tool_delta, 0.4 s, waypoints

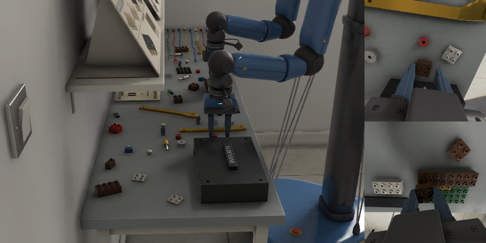R 120 662 1798, 0 100 1, -24 -1 97, 30. L 110 680 1377, 0 100 0, 100 0 -2, 38. Base. Camera 1505, 0 42 91, 100 1 0

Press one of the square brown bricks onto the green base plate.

R484496507500500524490 L500500500 B500500500
